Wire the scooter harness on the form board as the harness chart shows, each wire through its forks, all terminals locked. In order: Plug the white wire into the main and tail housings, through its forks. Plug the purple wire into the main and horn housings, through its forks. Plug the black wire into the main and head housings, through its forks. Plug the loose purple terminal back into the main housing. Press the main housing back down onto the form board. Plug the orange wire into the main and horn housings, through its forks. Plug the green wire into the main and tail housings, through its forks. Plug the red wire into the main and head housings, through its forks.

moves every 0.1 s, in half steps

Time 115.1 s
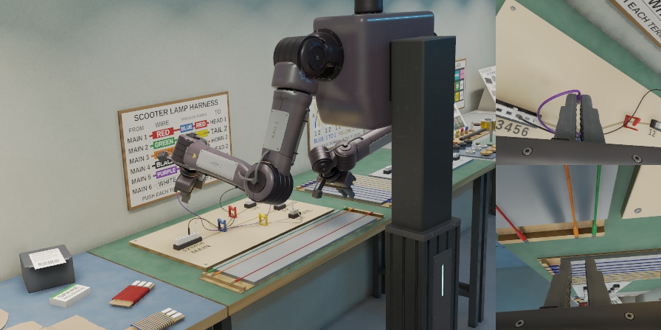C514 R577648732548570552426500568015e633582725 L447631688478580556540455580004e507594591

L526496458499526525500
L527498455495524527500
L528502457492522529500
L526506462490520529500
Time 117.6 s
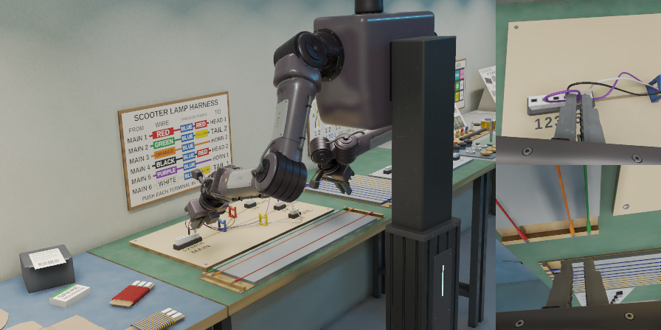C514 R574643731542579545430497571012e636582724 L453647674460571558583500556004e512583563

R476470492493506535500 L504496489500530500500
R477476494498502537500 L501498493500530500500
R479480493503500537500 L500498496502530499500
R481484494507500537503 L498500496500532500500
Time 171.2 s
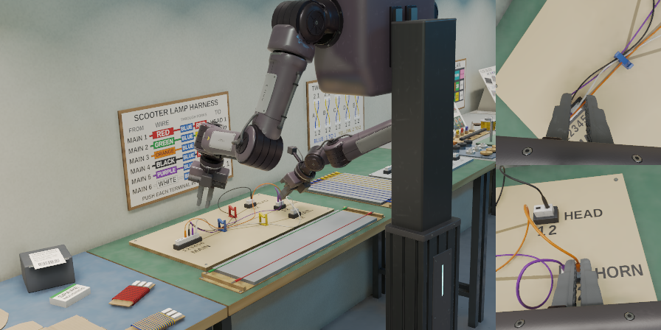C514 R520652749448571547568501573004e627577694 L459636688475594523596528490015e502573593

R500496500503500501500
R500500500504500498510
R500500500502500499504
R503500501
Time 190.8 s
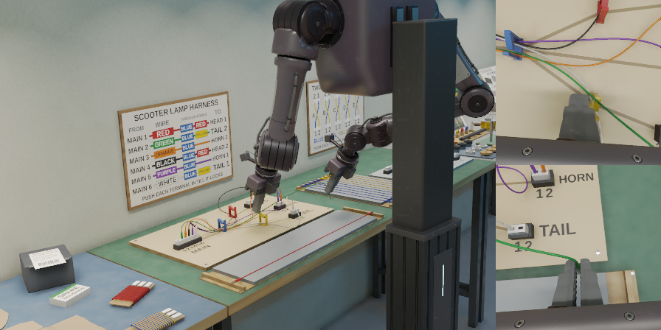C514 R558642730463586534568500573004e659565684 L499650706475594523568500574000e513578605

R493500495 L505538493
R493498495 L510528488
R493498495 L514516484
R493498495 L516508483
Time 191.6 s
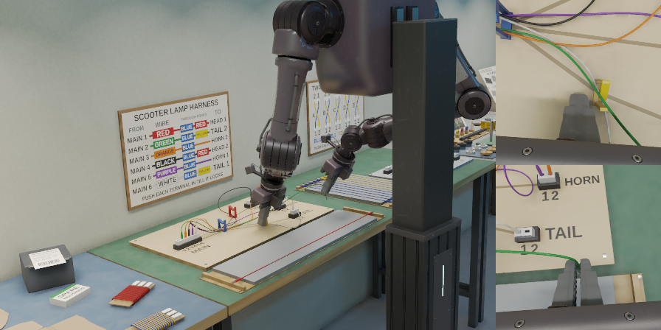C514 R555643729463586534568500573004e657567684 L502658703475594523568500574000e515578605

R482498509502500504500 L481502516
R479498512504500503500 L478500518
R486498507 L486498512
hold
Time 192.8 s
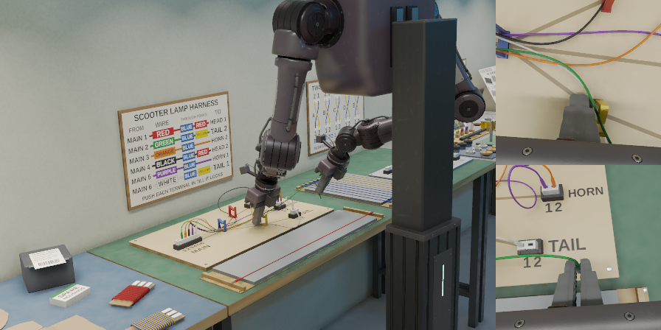C514 R551643731462585536568500573004e654569685 L498659707475594523568500574000e515578608

R478480491511500513500 L504472494
R453462486518500522500 L506444490500502500500
R440464483519500524500 L505436487498506501500
R437478480514500524500 L496442482497512504515
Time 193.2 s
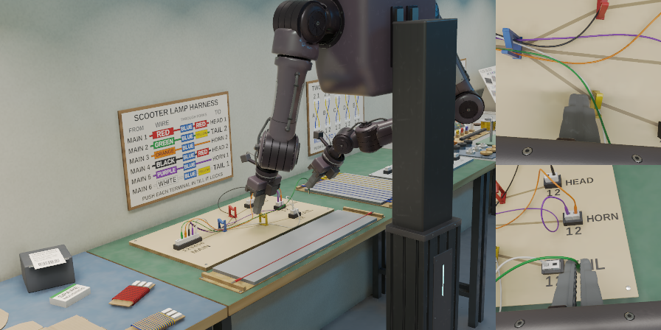C514 R543637729451576544568501573004e652569685 L499649705475594523569500572000e514578604

R439502481504500518500 L484450481494520505500
R449522483495500512500 L475460481492528506500
R470530488495500507500e471512501 L471470481491534509500
R488528495497500504500e484508504 L471476481491534509500
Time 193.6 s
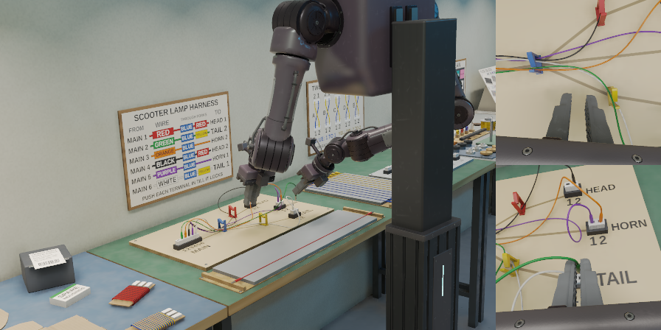C514 R531641726444570544568508573004e645573683 L493640701475594523584509553015e510576599

R498522496e490504503 L471480481491534509500
R501516497 L471480481491534509500
R502510499 L469480482491532509500
L469482482490532507500
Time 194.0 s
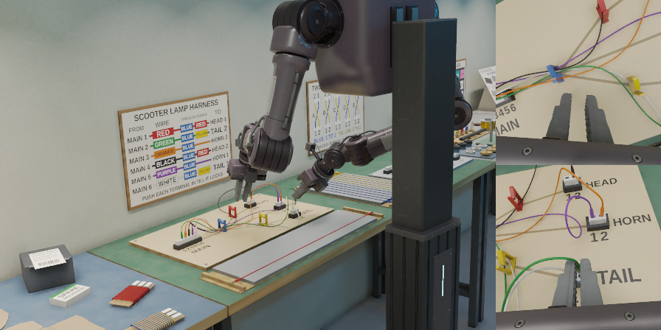C514 R531645726444570544568509573004e644574683 L486635697475594523594518530015e509575595

L469482482490532507500
L471482483491534509500
L471482483491534509500
L471482483493532508500
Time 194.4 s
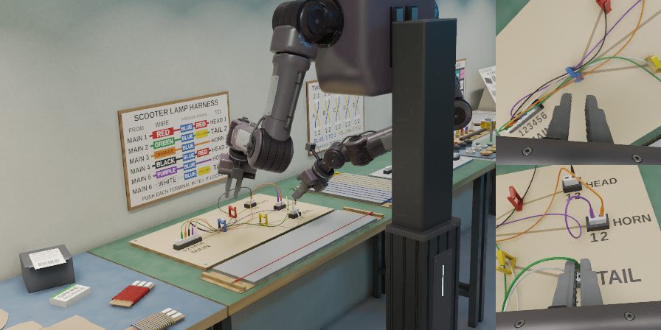C514 R531645726444570543568509573004e644574683 L479632694475594523597525503015e509575593

L475486486492526506500
L480488487494520505500
L490492494497512504500
hold
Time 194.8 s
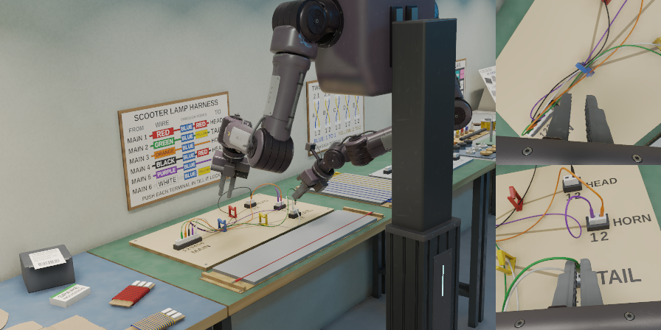C514 R531645726444570543568509573004e644574683 L475630692475594523595528490015e509575593

hold
hold
hold
R501498497 L504498498
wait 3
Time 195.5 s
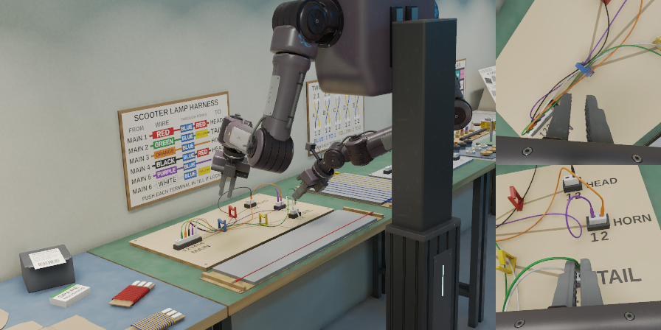C514 R531645726444570543568509573004e644574683 L476630692475594523595528490015e508575592

R502496499 L498504501503492496485
R502490499 L495508503504482496500
R502486499 L495512503506474495500
R502484499 L493514504508468494500
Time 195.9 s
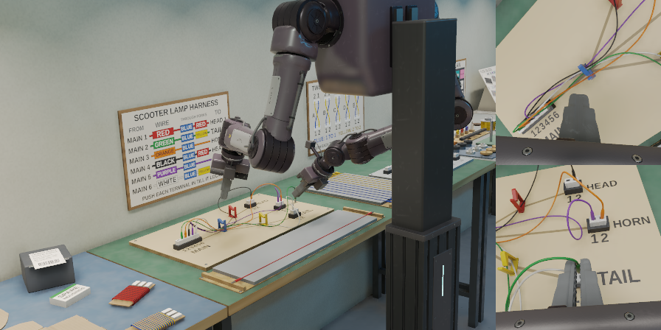C514 R531642726444570543568509573004e644574683 L474632692475594523597524505000e509575593

R502484499 L493516504509466491500
R502482499 L491516504509466491500
R502484499 L490518503510466493500
R500484500 L491516504510466493500
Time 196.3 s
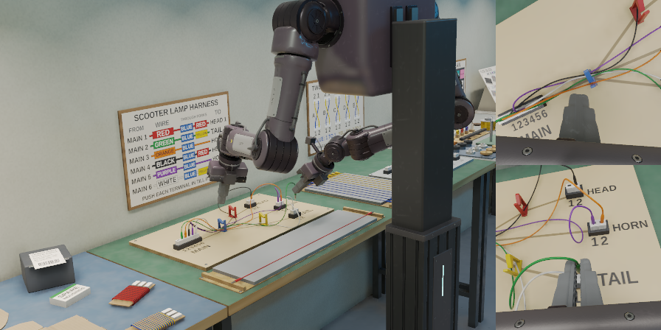C514 R531639726444570543568509573004e645573683 L472636693475594523593517532000e511576595

R500482500 L491516504510466493500
R502482499 L491516504510466493500
R504482500 L490518503509466491500
R506482499499500498500 L490518503509466491500
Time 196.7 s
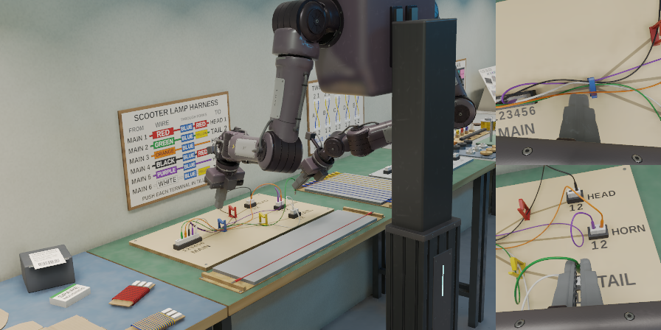C514 R532635726444571543568509573004e646573683 L470640695475594523582508557000e514577597

R509478500498500496500 L491524504510466493500
R514474502496500493500 L493532504510468493500
R531466505495500485500 L494540501506478495500
R546462506492498479500 L497548499504488498500e493500513
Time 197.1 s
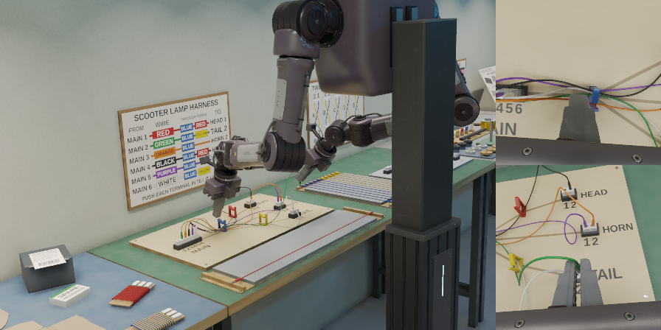C514 R537629727450577541568505573004e649571684 L468648696475594523569500572000e516578601

R554462509491498478500 L499550498502494499500e487500511
R555466508491500478500 L500546500
R560476504492500484500 L502530499
R564488502495500489500 L504514498
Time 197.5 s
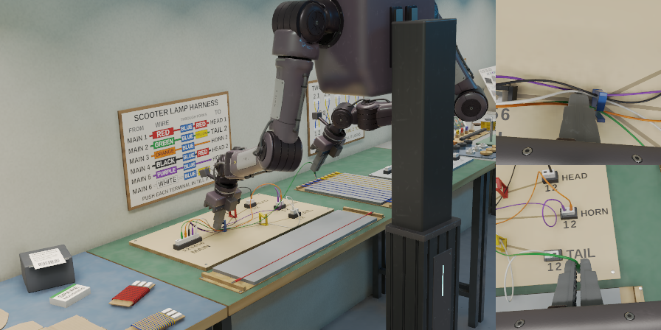C514 R547623729460585536568501573004e656568684 L468657696475594523568500573000e515578603

R556502501496500493500 L503504496
R543514501
R528522502 L499500498
R514526502
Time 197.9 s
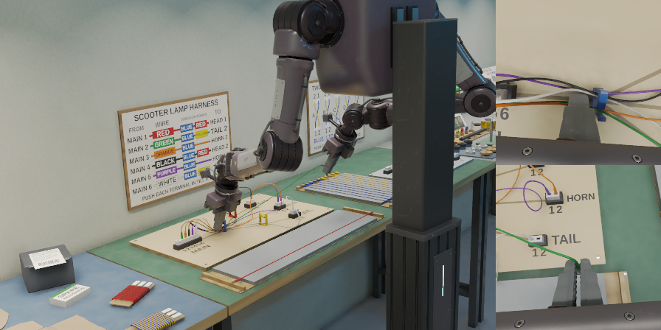C514 R558626729463586534568500574004e661564679 L468658695475594523568500573000e515578603

R508526503
R505518502
R504508498
R503502496
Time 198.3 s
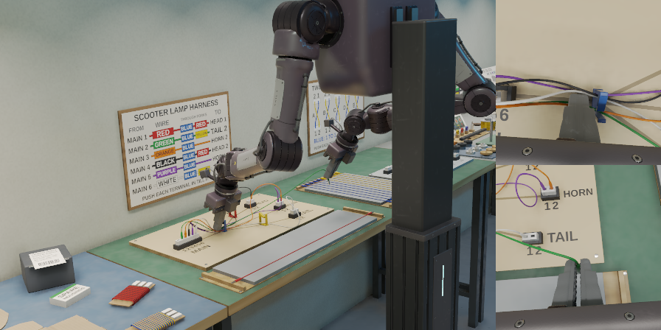C514 R558630730463586534568500573004e661564679 L468658696475594523568500573000e515578603

hold
hold
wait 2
R501506493 L498500501
R503514487499500498500 L497498504
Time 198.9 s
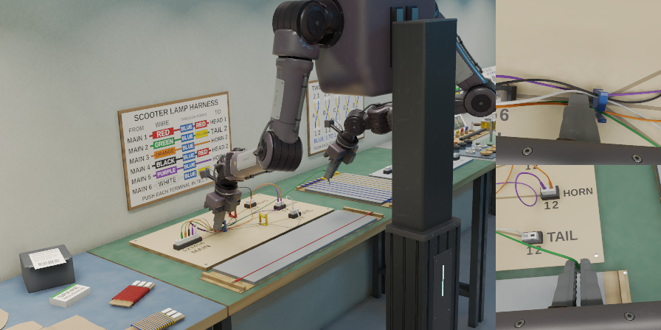C514 R558631729463586534568500573004e661564679 L467658696475594523568500573000e514578603

R505520487 L497482504
R503522487499500498500 L498466501
R502520490 L509448500
R502516495 L524438504
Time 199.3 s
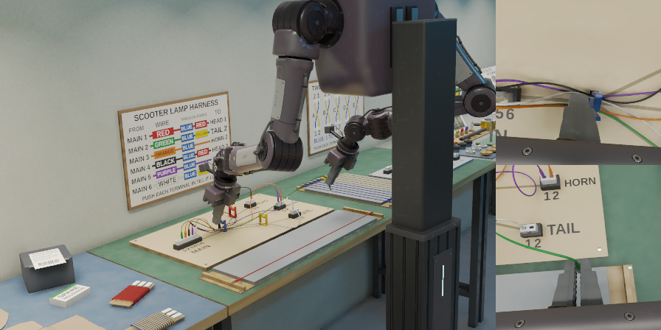C514 R559635727464587533568500573004e661564679 L468651697475594523568500573000e515578602

R501510497 L555450515
R501504497 L582466526
L598480532
R502500499 L599486533
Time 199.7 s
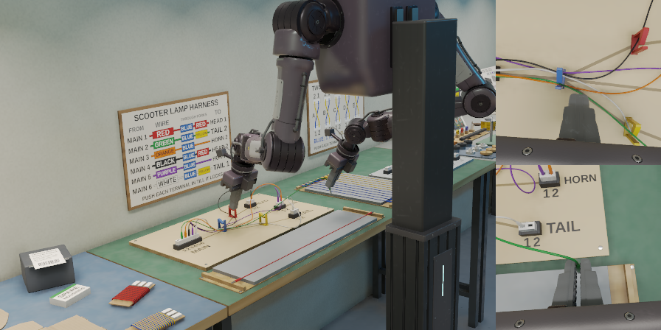C514 R559637727464587533568500573004e661564679 L484643702475594523568500573000e515578601

L586490529
L564494522
L536496509
L512498501
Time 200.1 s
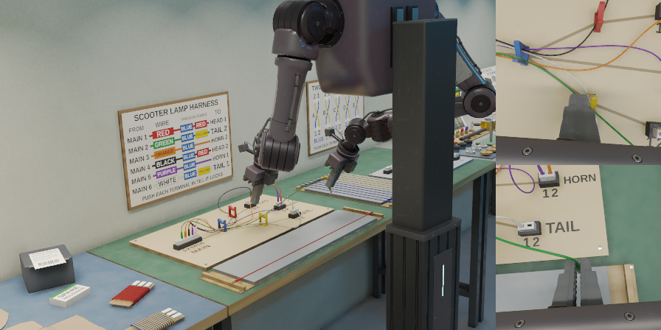C514 R559637727464587533568500573004e660564679 L498641707475594523568500573000e514578604

hold
hold
hold
hold
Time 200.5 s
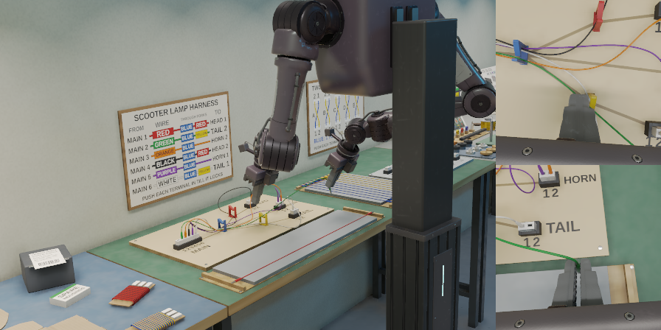C514 R559637727464587533568500573004e660564679 L498641707475594523568500573000e514578604

L503514496
L504530496
R499500498 L505542493
R498502501 L504544494
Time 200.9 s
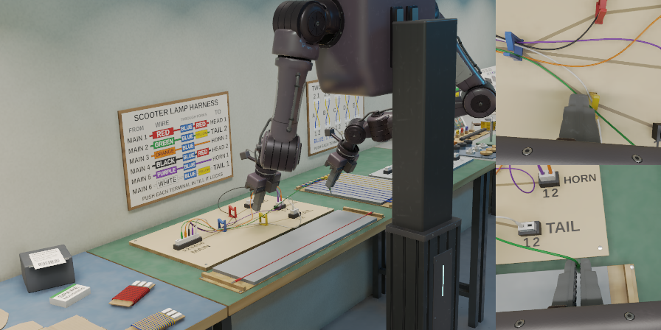C514 R559637727464587533568500573004e660565679 L499649706475594523568500573000e515578605

R496506502 L503542496
R496508502501500502500 L503536496
R494508501 L505526493
R492510502 L509518491
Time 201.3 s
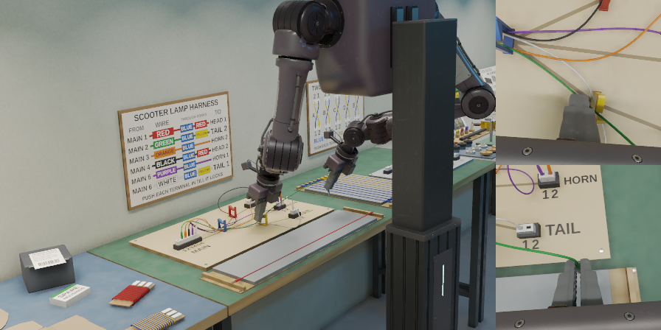C514 R558639728464587534568500573004e659565679 L500656705475594523568500573000e516578606

R490510498 L510512488
R491508496 L512506488
R494506496 L509504491
L503506496
